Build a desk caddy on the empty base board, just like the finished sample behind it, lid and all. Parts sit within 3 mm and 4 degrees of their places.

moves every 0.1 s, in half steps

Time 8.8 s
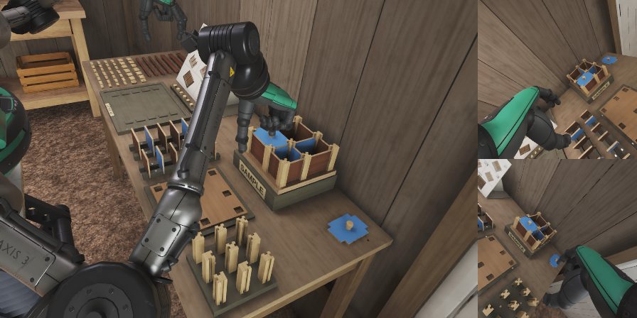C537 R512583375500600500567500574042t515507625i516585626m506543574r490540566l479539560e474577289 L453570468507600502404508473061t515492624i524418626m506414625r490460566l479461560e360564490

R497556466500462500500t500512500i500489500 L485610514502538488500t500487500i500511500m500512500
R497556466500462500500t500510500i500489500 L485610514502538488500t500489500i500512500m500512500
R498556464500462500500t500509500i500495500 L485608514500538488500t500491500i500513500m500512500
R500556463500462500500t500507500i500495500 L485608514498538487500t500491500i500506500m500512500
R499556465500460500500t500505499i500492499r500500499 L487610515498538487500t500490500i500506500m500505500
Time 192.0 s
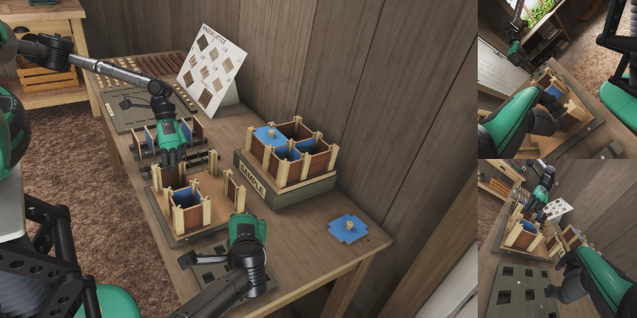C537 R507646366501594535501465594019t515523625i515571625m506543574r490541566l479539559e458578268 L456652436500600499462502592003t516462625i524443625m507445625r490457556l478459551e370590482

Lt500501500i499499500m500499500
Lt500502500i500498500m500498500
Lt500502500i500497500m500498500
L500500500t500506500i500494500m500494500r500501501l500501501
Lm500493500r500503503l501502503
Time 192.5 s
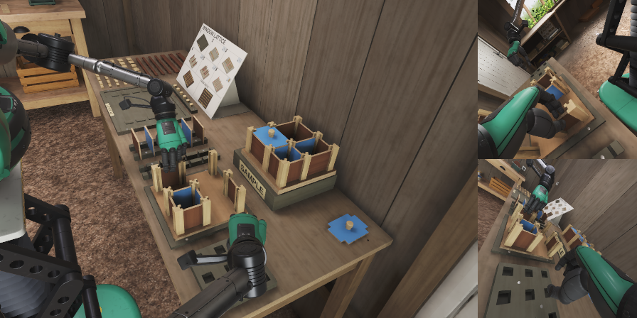C537 R507646366501594535501465594019t515523625i515571625m506543574r490541566l479539559e458578268 L456652436501600499462501592013t516467625i524439625m507440625r490458557l478459552e370590482

Li500497500r500502506l501502505
hold
Lr500500503
Lt499500499m499500500r500500502l500500502
L500498500r500500502
L500492500r500500502l500500502
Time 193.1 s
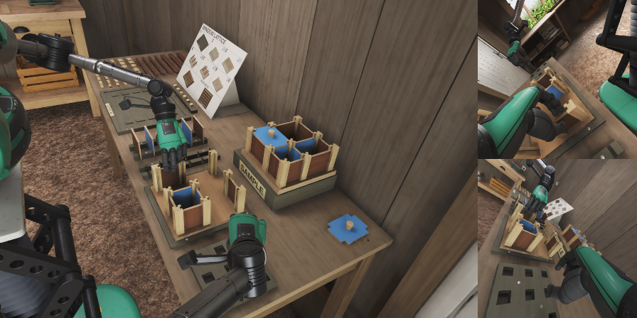C537 R507646366501594535501465594019t515523625i515571625m506543574r490541566l479539559e458578268 L456652436501600499462501592018t515469624i524437625m506436625r490460563l478461557e370590482

L500482500r500500502
L499462502r500500502l500500502
L500450504500496500500r500500502
L504460521500484500500
L507482541500472500500
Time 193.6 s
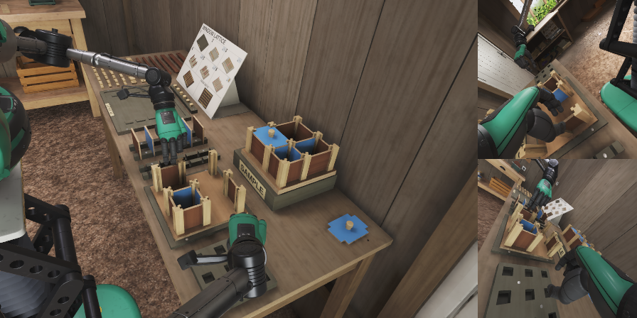C537 R507646365501594535501465594019t515523625i515571625m506543574r490541566l479539559e458578268 L456643437501600499457501590018t515469624i524437625m506436625r490460566l478461560e369587483

L510496554500464500500
L509504556499462502500
L510504554499462502500
L510504554502462501500
L510504554503464499500
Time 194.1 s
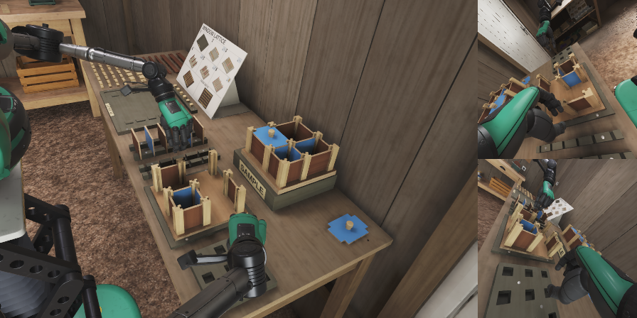C537 R507646366501594535501465594019t515523625i515571625m506543574r490541566l479539559e458578268 L459643451500600499430501572018t515469624i524437625m506436625r490460566l478461560e362585485

L509504556500464500500
L511504557500462500500
L512504555500462500500
L510506554502462501500e493488505
L510504554502464501500
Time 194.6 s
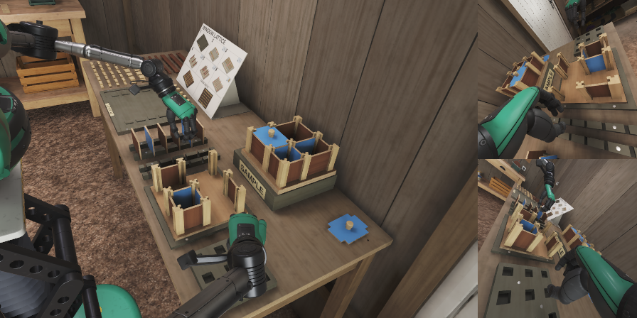C537 R507646366501594535501465594019t515523625i515571625m506543574r490541566l479539559e458578268 L462645466500600499410501544018t515469624i524437625m506436625r490460566l478461560e359583486

L510504554502464501500
L510504554500462500500
L509504556500462500500
L510504554500464500500
L510504554502464501500
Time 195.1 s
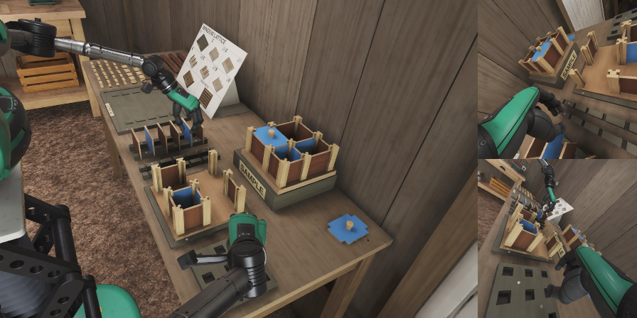C537 R507646366501594535501465594019t515523625i515571625m506543574r490541566l479539559e458578268 L464646480500600499401500513018t515469624i524437625m506436625r490460566l478461560e358582486

L512504555502462501500
L512504555502462501500
L510504554500462500500
L510504554500462500500
L510504554502464501500
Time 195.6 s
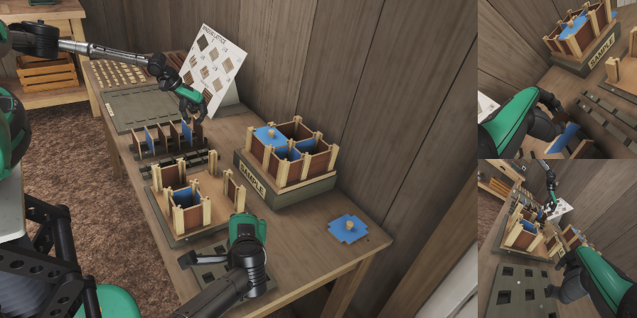C537 R507646366501594535501465594019t515523625i515571625m506543574r490541566l479539559e458578268 L467647495499600499402499479018t515469624i524437625m506436625r490460566l478461560e361583486

L511504553502466501500
L509504549503468499500
L509504537501474498500
L505506528500480500500
L503508515500488500500
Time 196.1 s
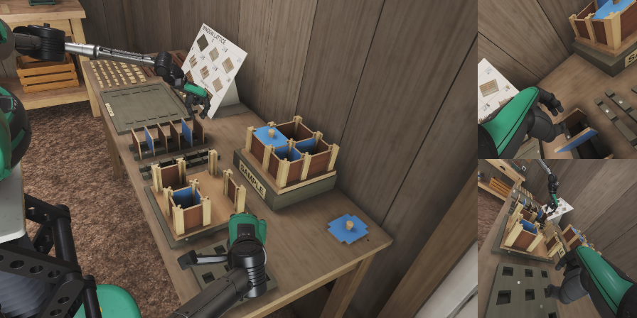C537 R507646366501594535501465594019t515523625i515571625m506543574r490541566l479539559e458578268 L469648506499600500411499455018t515469624i524437625m506436625r490460566l478461560e365585485

L501510505
L500508500
hold
hold
hold
hold
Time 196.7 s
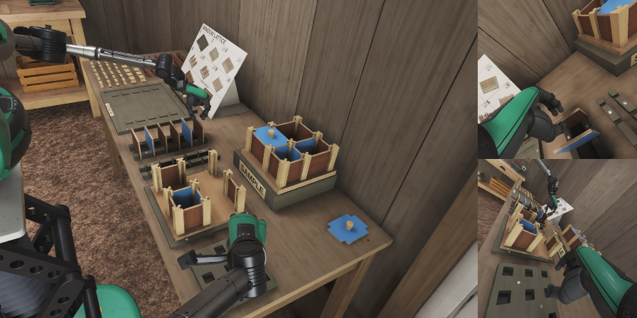C537 R507646366501594535501465594019t515523625i515571625m506543574r490541566l479539559e458578268 L470650506500600500412500453018t515469624i524437625m506436625r490460566l478461560e366585484

L499512502502500501500
L499522502
L498528499
L500526500e504504498
L500518500e504500500
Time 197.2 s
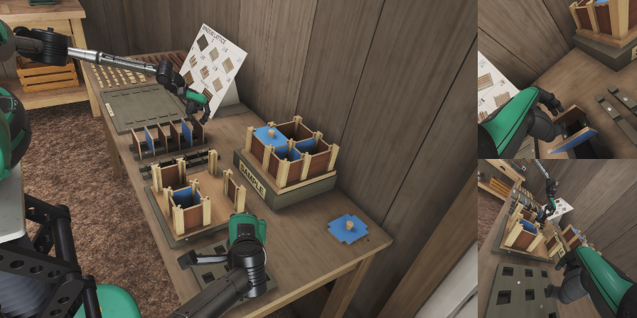C537 R507646366501594535501465594019t515523625i515571625m506543574r490541566l479539559e458578268 L470656506499600501412499453018t515469624i524437625m506436625r490460566l478461560e366587484

L500510500
hold
hold
hold
Lt500496500i500504500m500505500
hold
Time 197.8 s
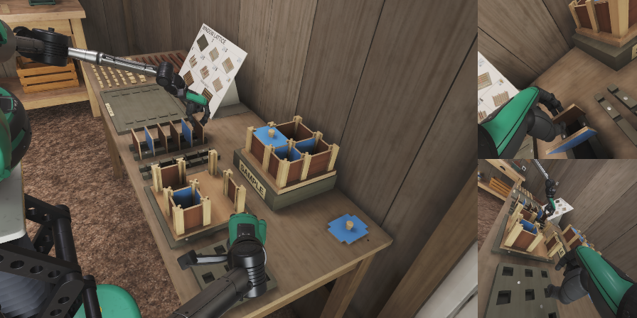C537 R507646366501594535501465594019t515523625i515571625m506543574r490541566l479539559e458578268 L470656506499600501412500453014t515468624i524439625m506439625r490460566l478461560e367587484

Lt500496500i500505500m500505500
Lt500496500i500505500m500505500
Li500505500m500505500
Lt500497500i500505500m500505500
Lt500501500i500505500
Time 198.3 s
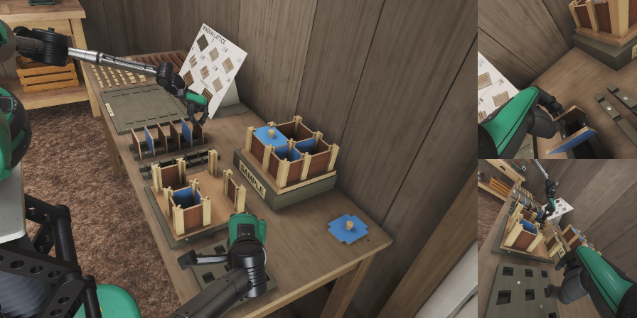C537 R507646366501594535501465594019t515523625i515571625m506543574r490541566l479539559e458578268 L470656506499600501412500453004t515464625i524445626m506446626r490460566l478461560e367587484

Lt500497499i499501499m500502499
Lt501491497i499503498m500503498r500500498l501500498
Lt502484495i499504498m500505497r500500497
L500496500i499505498m500506497r500500497l501499497
L500490500i498506498r500500497
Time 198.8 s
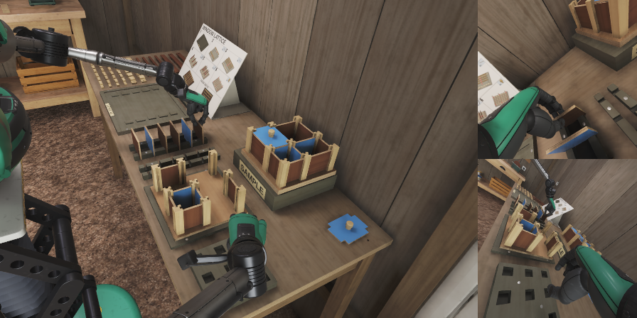C537 R507646366501594535501465594019t515523625i515571625m506543574r490541566l479539559e458578268 L470656506499600501412500453002t515462624i524446625m507446625r490460563l479460557e367587484

L500480500i498507497m499507496r500500497l501500497
L500470500r500500497l500500498
L500458496502500497500r500500497l500500498
L502450489504500493500r500500497l500500498
L503446471507500488500
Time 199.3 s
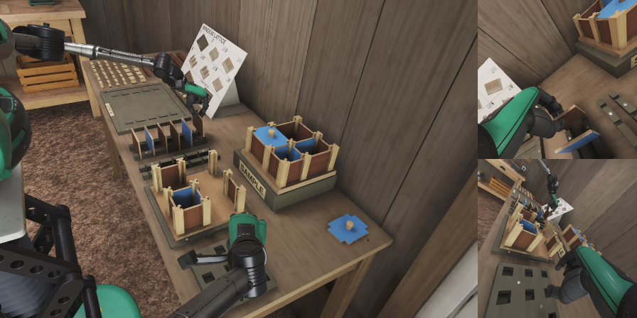C537 R507646366501594535501465594019t515523625i515571625m506543574r490541566l479539559e458578268 L470647505503600503412504453002t515462624i523446625m506446625r490460559l479460553e364584485

L509442445509500484500m500506497r500499498l500499498
L513444422513500482500
L518452404514500480500
L520464396514500480500t501487495i499506498r499499499l500499499
L522472393512502479500e513522489
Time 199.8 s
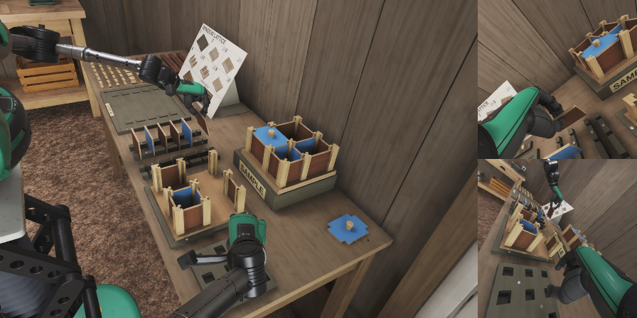C537 R507646365501594535501465594019t515523625i515571625m506543574r490541566l479539559e458578268 L475634483520597514414524455002t515462624i523446625m507446625r490459557l478459552e360586485

L520476392512502479500e521526487
L521478390514502480500m499507497r500498499e531534483
L521480390514500480500e537542475
L521480390513500477500e543544469
L521484392513500477500e546544464
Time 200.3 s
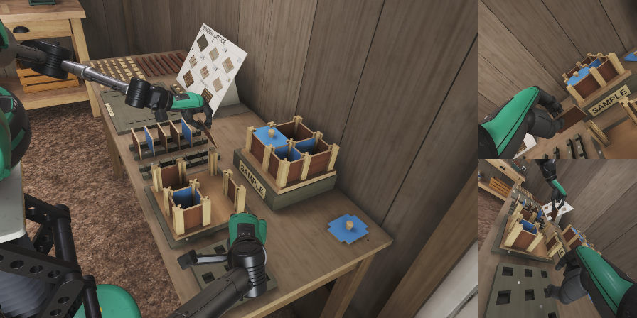C537 R507646366501594535501465594019t515523625i515571625m506543574r490541566l479539559e458578268 L481629455538589524420545460001t515462624i524445625m506446625r490457556l478458551e368594480

L521492395514500480500e550548457
L519502407513500482500e545544457
L515520430511502485500
L509528457506502490500
L504522481503500495500
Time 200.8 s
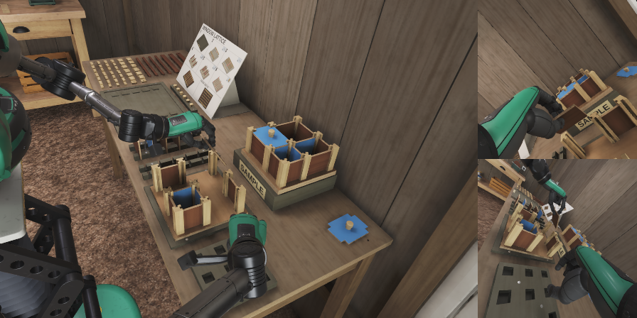C537 R507646365501594535501465594019t515523625i515571625m506543574r490541566l479539559e458578268 L485632437549581531427558465001t515462624i524445625m506446625r490457556l478458551e378605470

L499512497
hold
L499502502
hold
L500500500
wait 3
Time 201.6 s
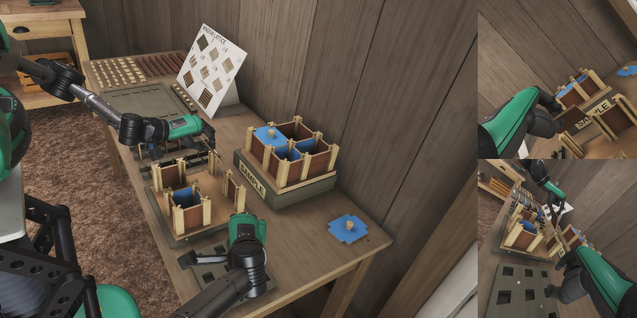C537 R507646366501594535501465594019t515523625i515571625m506543574r490541566l479539559e458578268 L485633437549581532427559465001t515462624i524445625m506446625r490457556l478458551e378606469

L499502497504504493500
L500506496509506489500
L499506497
hold
Lt500488496
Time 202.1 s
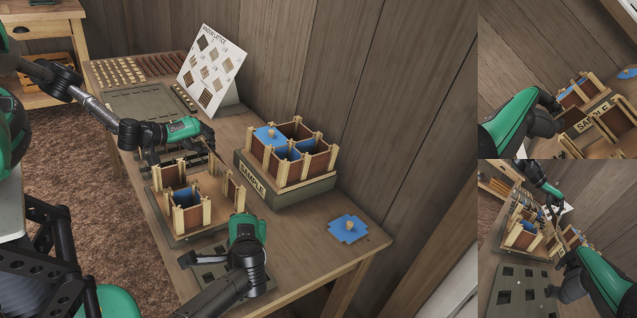C537 R507646366501594535501465594019t515523625i515571625m506543574r490541566l479539559e458578268 L485634436554577533429563469001t515462624i524445625m506446625r490457556l478458551e377606469

hold
hold
L498502499503500499500
L499504497
L499506497503498499500
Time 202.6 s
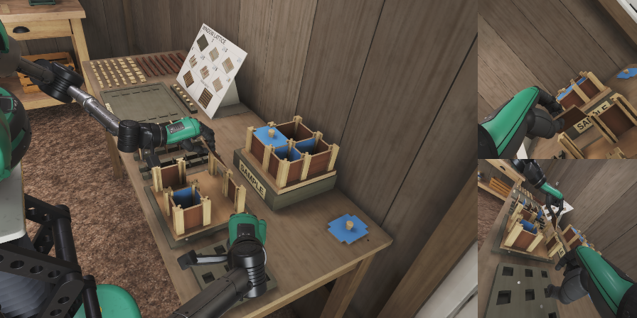C537 R507646366501594535501465594019t515523625i515571625m506543574r490541566l479539559e458578268 L485634436554576534429564470002t515462624i524446625m506446625r490457556l478458551e377606469

L501508498
L502506497502500501500
L503502495
L499502497498502499500
L497504501495502497500
